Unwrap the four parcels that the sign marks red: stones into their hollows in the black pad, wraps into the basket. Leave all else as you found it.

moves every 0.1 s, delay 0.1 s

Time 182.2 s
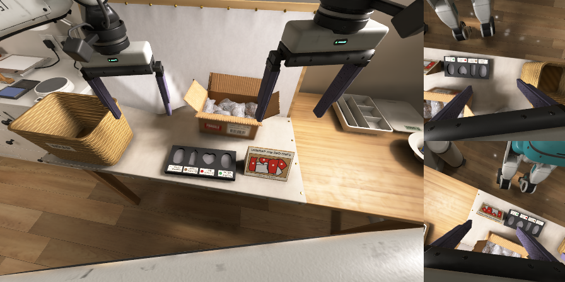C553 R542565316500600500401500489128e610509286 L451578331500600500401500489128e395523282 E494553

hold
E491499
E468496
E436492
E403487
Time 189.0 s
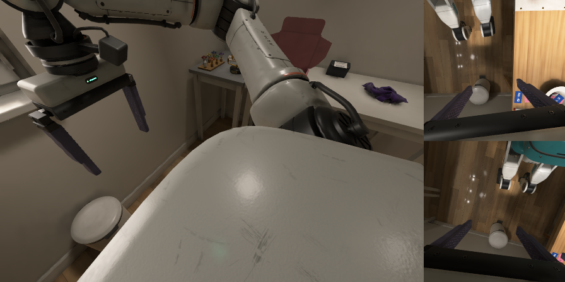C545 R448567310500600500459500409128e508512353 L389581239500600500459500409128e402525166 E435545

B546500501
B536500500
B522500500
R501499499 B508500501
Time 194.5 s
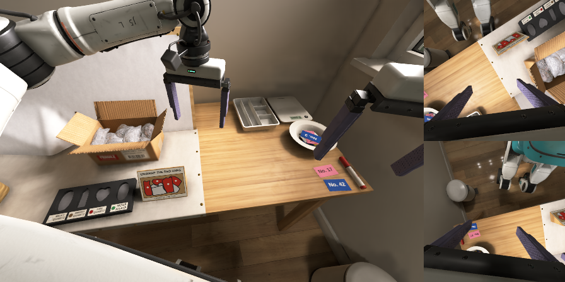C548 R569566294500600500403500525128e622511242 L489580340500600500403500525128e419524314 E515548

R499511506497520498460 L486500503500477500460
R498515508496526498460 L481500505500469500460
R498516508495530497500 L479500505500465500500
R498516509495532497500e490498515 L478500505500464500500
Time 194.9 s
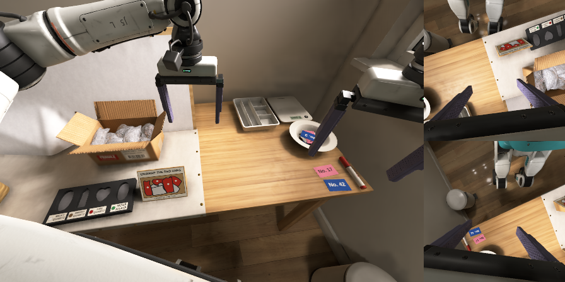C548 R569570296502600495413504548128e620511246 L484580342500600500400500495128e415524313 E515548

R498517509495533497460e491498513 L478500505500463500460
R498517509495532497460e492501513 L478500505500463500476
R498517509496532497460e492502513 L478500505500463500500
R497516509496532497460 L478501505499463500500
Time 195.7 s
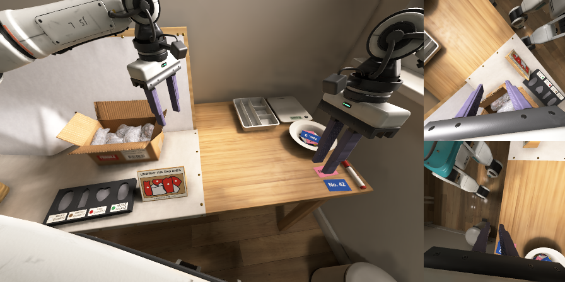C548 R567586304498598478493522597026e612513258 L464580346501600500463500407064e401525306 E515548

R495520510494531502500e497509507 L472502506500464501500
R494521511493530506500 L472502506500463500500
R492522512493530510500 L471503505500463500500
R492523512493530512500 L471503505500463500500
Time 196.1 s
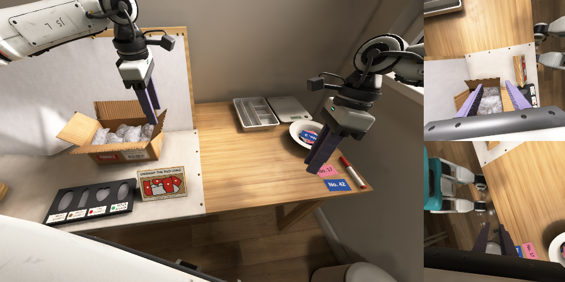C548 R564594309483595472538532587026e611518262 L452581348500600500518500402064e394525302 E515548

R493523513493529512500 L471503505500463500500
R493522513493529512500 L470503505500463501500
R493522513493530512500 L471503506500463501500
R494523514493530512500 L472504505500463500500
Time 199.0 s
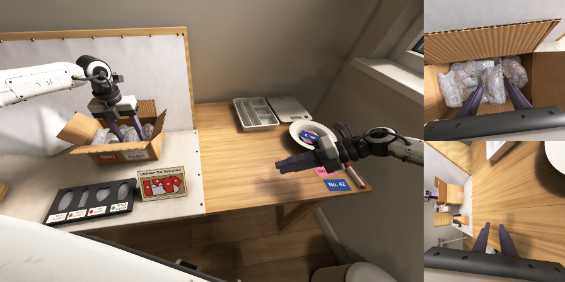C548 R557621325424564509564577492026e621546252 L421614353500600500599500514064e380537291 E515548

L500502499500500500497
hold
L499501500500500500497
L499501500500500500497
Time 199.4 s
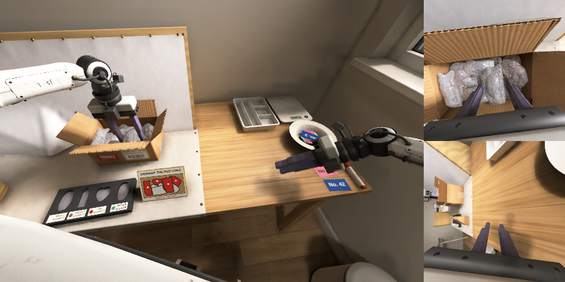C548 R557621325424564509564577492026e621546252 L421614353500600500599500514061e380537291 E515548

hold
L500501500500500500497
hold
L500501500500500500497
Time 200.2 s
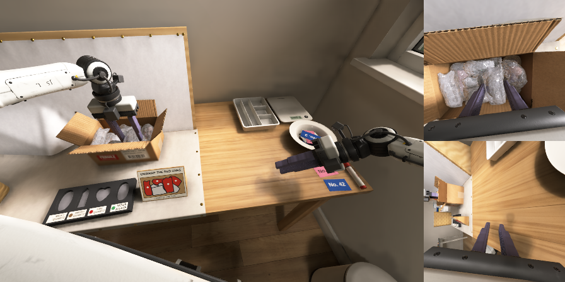C548 R557621325424564509564577492026e621546252 L420614353500600500599500514054e380537290 E515548

hold
L500501500500500500497
hold
L500500500500500500497
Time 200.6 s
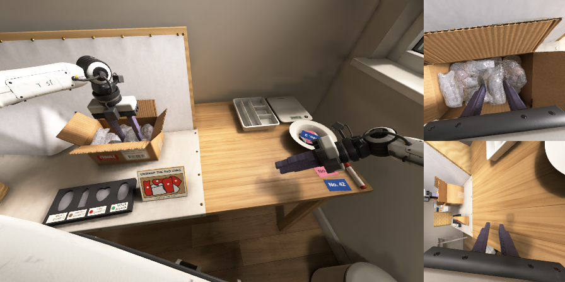C548 R557621325424564509564577492026e621546252 L420615353500600500599500514050e380537290 E515548

hold
L500500500500500500497
hold
L500500500500500500497
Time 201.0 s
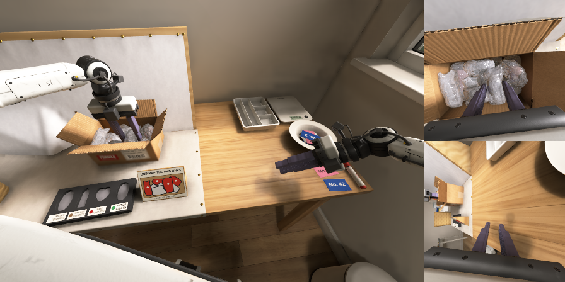C548 R557621325424564509564577492026e621546252 L420615353500600500599500514046e380537290 E515548

hold
L500500500500500499497
hold
L500500500500500500497
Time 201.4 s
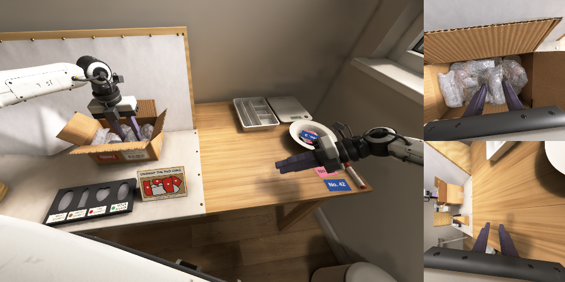C548 R557621325424564509564577492026e621545252 L420615353500600500599500514044e380537290 E515548

L500500500500500500497
L500500500500500500497
L500500500500500500497
L500500500500500500497
L500500500500500500497
L500499500500500500497
L500493500500500500497
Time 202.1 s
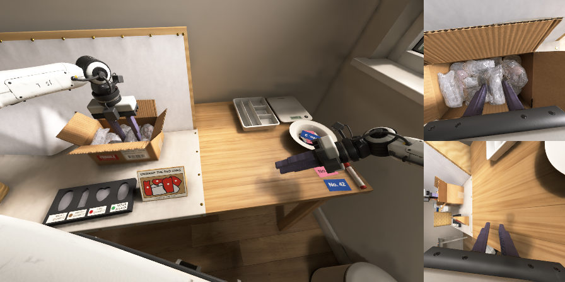C548 R557621325424564509564577492026e621545252 L420615353500600500599500514044e380537290 E515548

L500484500500500500497
L500473500500500500497
L501463500500500500497
L501456500500500500497e501486500
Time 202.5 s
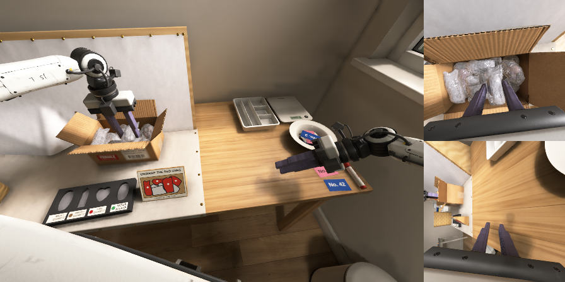C548 R557621325424564509564577492026e621546252 L420608353500600500599500514044e380535290 E515548

L502454500500500500497e502485501
L508455498499501500497e505486504
L520461495499502500497
L538477491500503500497
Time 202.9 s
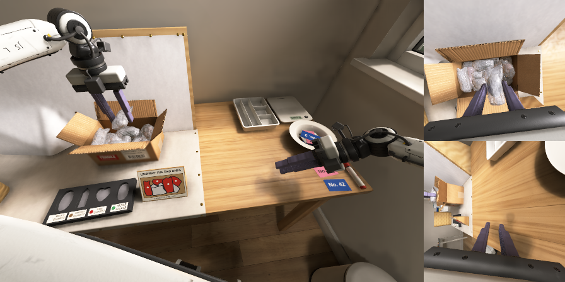C548 R557621325424564509564577492026e621546252 L422589353500600500599500513044e381529290 E515548

L553492487500504500497
L558499486500504500497
L559500486500504500497
L559500486500505500497e531490522
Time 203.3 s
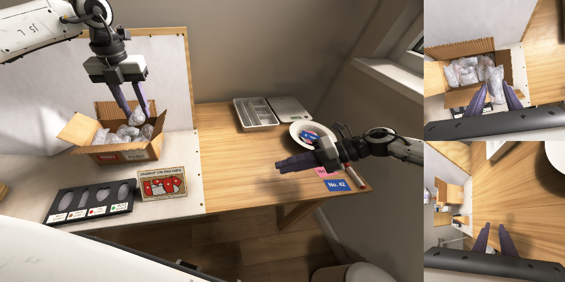C548 R557621325424564509564577492026e621546252 L443582348500600500600500508044e388526297 E515548

L560500486500505500497
L559501485500505500497
L559504486499505499497
L557510486499504499497
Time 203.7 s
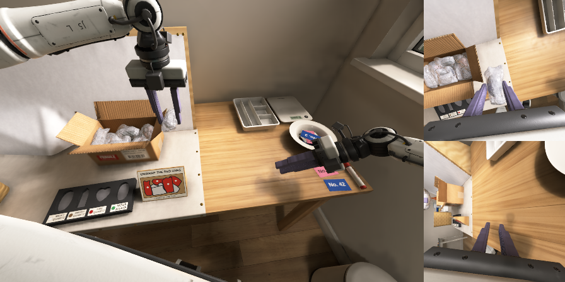C548 R557621325424564509564577492026e621545252 L469582342499600501600501501044e403522307 E515548

L556517487500503499500
L553525488501503499500
L550531489500503500500
L549533489500503500500e543511508
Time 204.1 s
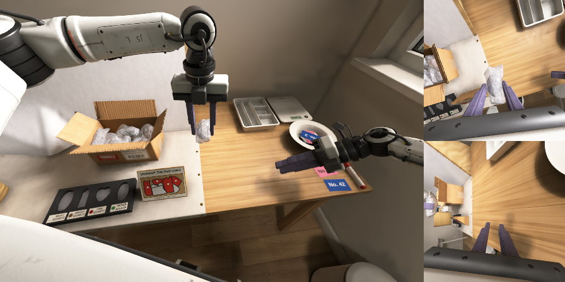C548 R557621325424564509564577492026e621545252 L494590336500600500600500495044e422524315 E515548

L549534489501503499500
L548534489501503499500
L546535489500503499500
L540537491
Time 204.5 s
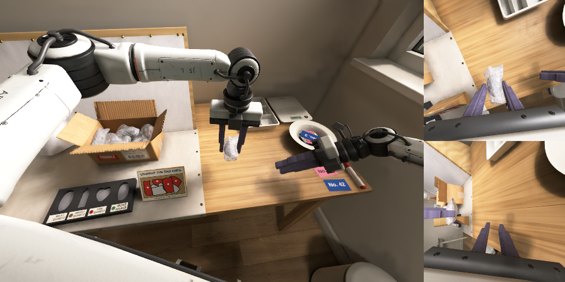C548 R557621325424564509564577492026e621546252 L516605331500600500600500491044e443531318 E515548

L530538494501502499500
L516534497
L505526499
L501513500
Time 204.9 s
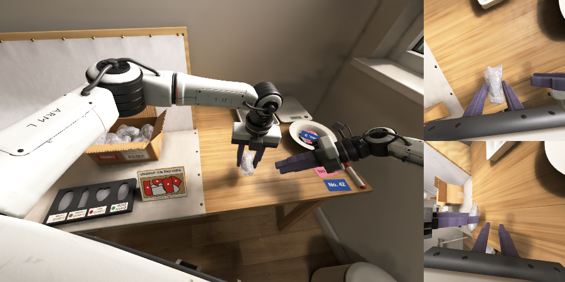C548 R557621325424564509564577492026e621546252 L529621328500600500599500488044e456540316 E515548

hold
hold
L499501500
L499507501
L500513500
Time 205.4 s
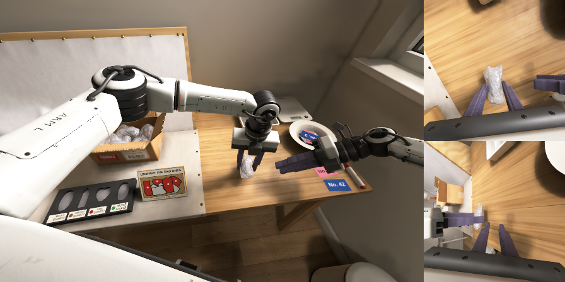C548 R557621325424564509564577492026e621546252 L529625328501600500599499488044e457542316 E515548

L500515500
L500514500
L500509500
hold
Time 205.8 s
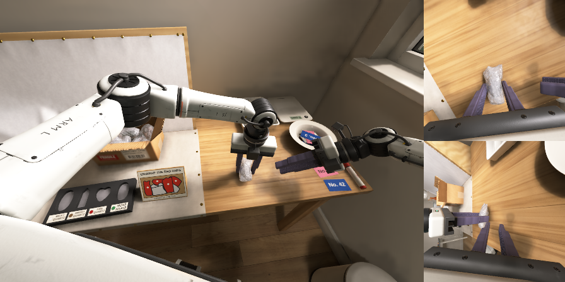C548 R557621325424564509564577492026e621546252 L529631328500600500599500488044e457546315 E515548

L500501500500500500497
L500501500500500500497
L499501500500500500497
L499501500500500500497
L500501500500500501497
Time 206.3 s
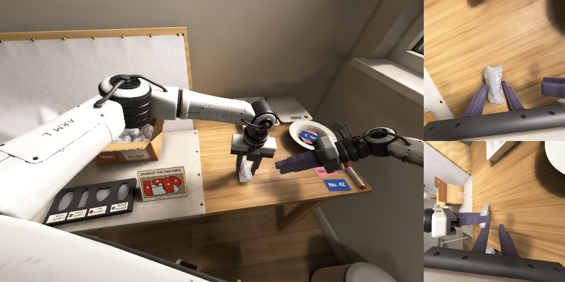C548 R557621325424564509564577492026e621546252 L529632328501600500599499488044e457546315 E515548

L500501500500500501497
L499501500500500500497
L499501500500500500497
L500501500499500500497
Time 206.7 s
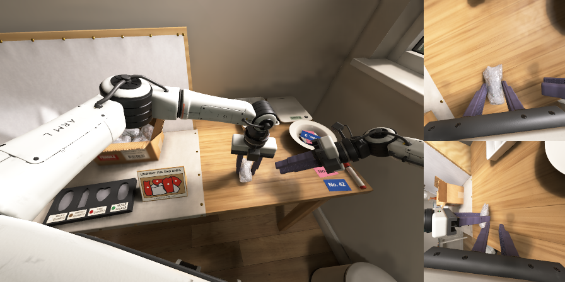C548 R557621325424564509564577492026e621546252 L529632328500600501599500488044e458546315 E515548

L500501500499500500497
hold
hold
L499502500
L499504500
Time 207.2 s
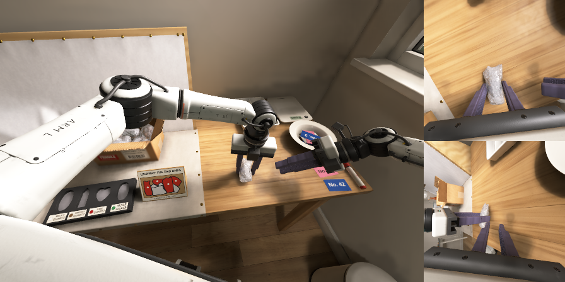C548 R557621325424564509564577492026e621546252 L529632328500600500599500488044e458546315 E515548

L499505500
L500506500500500500497
L500507500
L500500500
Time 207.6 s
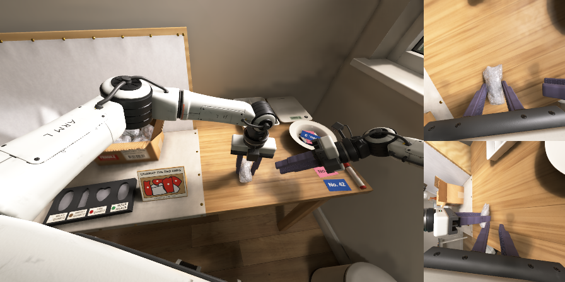C548 R557621325424564509564577492026e621546252 L530633329500600500599500488044e458546315 E515548

hold
hold
hold
hold
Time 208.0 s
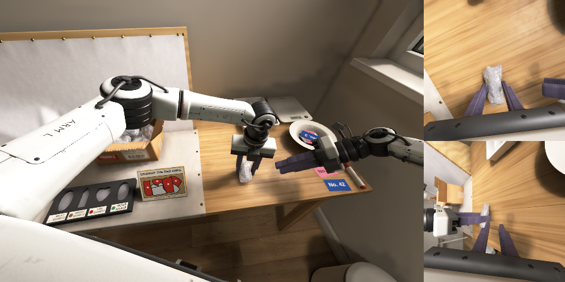C548 R557621325424564509564577492026e621546252 L530632328500600500599500488043e458546315 E515548

hold
L499500500500500500523
hold
hold
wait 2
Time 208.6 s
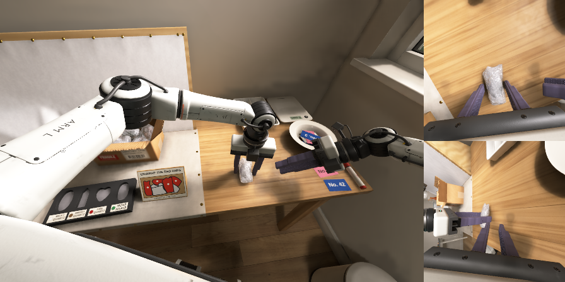C548 R557621325424564509564577492026e621546252 L529632328500600500599500488066e458546315 E515548

hold
hold
R496503501500500501500
R491506502500500502500 L500499500
R487508502500500503500 L500490500
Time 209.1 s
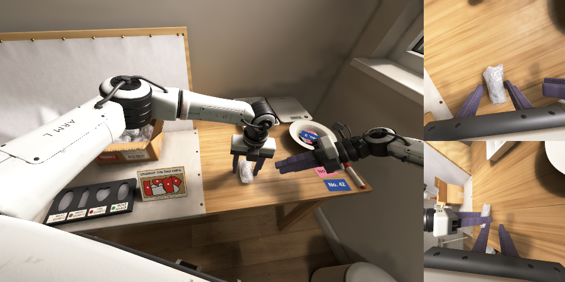C548 R556622325424564509563577492026e621546252 L529632329500600500599500488067e458546315 E515548

R485509502501500504500 L500479500
R484510503501500504500 L494478501
R485509503501500504500 L487484502
R486508502501500503500 L480493503
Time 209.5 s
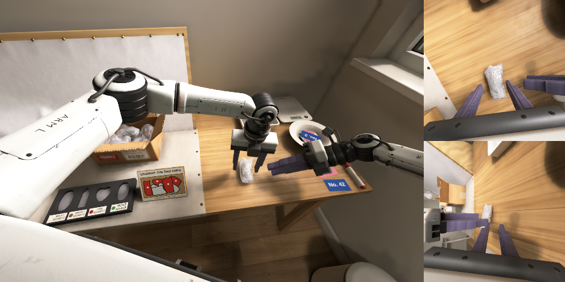C548 R550626326420559510559580493026e618551255 L528626329500600500599500488067e455542316 E515548

R488507502500500503500 L477500504
R493504502 L484502503500500501500
L494501501
hold
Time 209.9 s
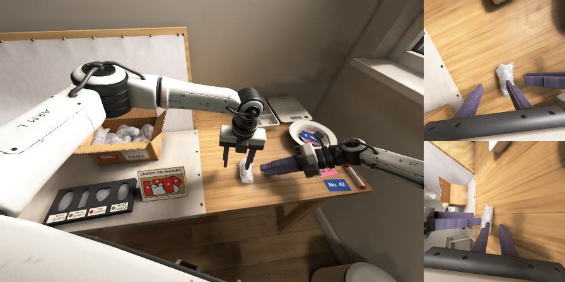C548 R545629327418556509556583493026e616555256 L520624330500600500599500488067e448541317 E515548

hold
L502505500
L504509499
L504511499
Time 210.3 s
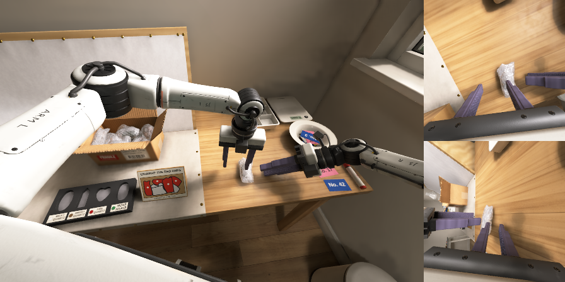C548 R545629327418556510556583493026e616555256 L520625330500600500599500488067e448541317 E515548

L501511499
L499510499
hold
hold
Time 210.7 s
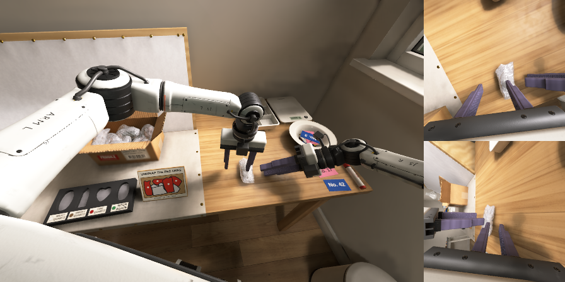C548 R545628327418556510556583493026e616555257 L521627330501600501599499488066e449543318 E515548

hold
L495510500
L491510500
L488511500
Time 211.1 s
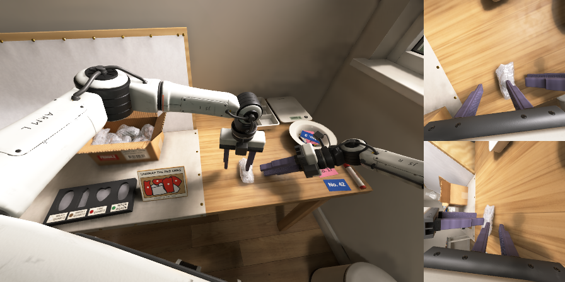C548 R545629327418556510556583493026e616555257 L521627330502600500599498488066e448543318 E515548

L487511500
hold
hold
L494510500
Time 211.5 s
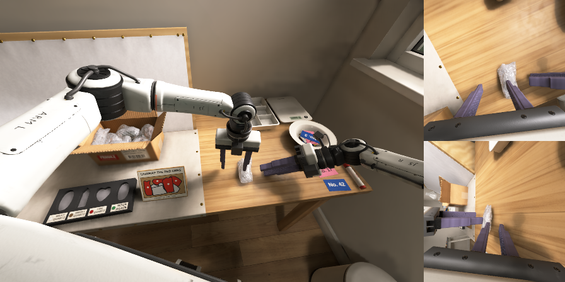C548 R545628327418556510556583493026e616555257 L519627330503600501599497488067e444543318 E515548

hold
hold
R496500508500500501500 L491511500
R492499515501500502500 L488511500
R489499517500500502500 L489511500
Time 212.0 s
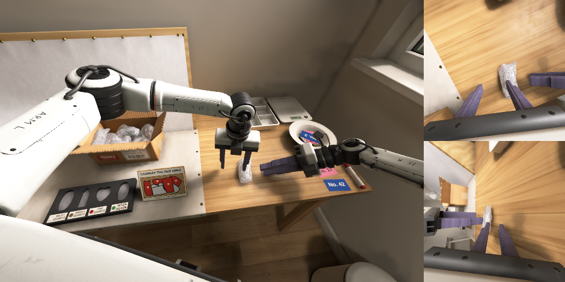C548 R544628329417556510555583494026e615555258 L518627331503600501599497487067e443543318 E515548

R490499516500501502500
R494499510
R499500504500500501500
hold
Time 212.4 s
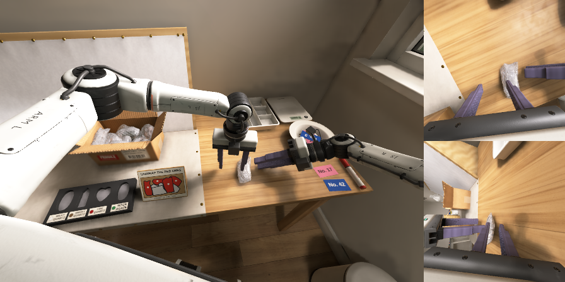C548 R540628334416553510553585494026e611557262 L516627331503600500599497488067e442543318 E515548

hold
hold
hold
hold
R501501502
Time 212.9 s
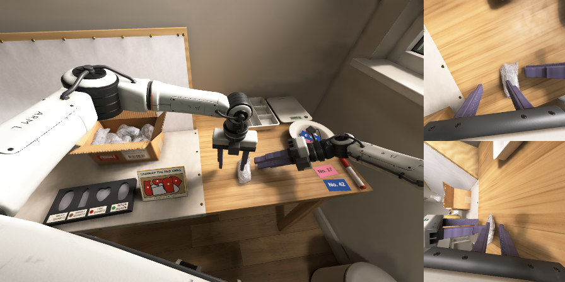C548 R540628335416553510552585494026e610558262 L516627331503600500599497488067e442543318 E515548

hold
hold
hold
R491501502
R483502504
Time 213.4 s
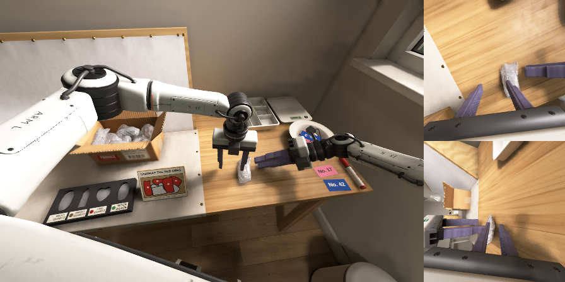C548 R541628335416553510552585494026e610558262 L516627331503600500599497488067e442543318 E515548

R484503504
R490504503500500500474
R495503502
hold
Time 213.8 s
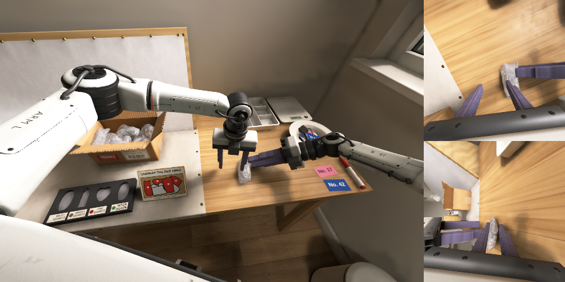C548 R534629336416553510552585494026e608559264 L516627331503600500599497488067e442543318 E515548

hold
hold
hold
hold
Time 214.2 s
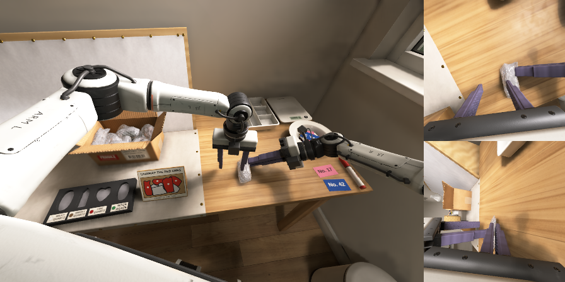C548 R534628336416553510552585494005e608559265 L516627331503600500599497488067e442543318 E515548

hold
hold
R500503500
hold
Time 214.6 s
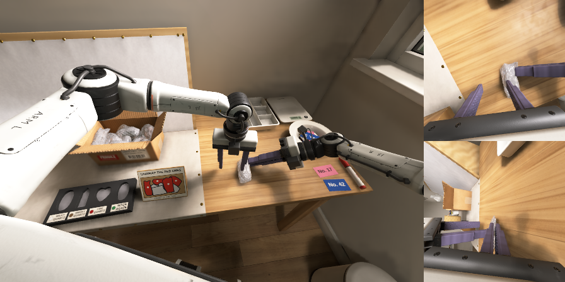C548 R534628336415552510552585494005e608559265 L516627331503600500599497488067e442543318 E515548

hold
L498499500499500504483
L504489502
R501503500 L516489506
